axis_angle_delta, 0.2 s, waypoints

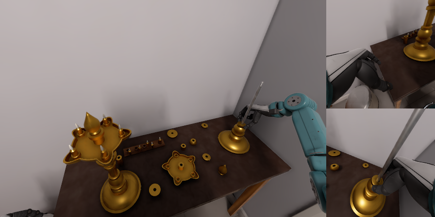R 501 -542 142, 5 35 -93, 99 -13 0, 20, tips 16 22 124, 15 69 125, 6 45 63. L 363 304 82, -1 -49 -87, -100 2 0, 48, tips 15 -4 125, 15 -90 126, 6 -44 74. Base. Head -18 38. Camera 161 -27 609, 75 -24 -62, -31 -95 0

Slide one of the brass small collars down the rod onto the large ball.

right position: 0.0 0.0 -0.2; rotation: -0.57 0.76 -0.30 0.1; gripper: 0.5; thumb: 0.0 0.7 -0.1; index: 0.1 -0.7 -0.1; middle: 0.0 0.0 0.0
left gripper: 4.8; thumb: 0.0 0.0 0.0; index: 0.0 0.0 0.0; middle: 0.0 0.0 0.0
base: 0.0 0.0 0.0
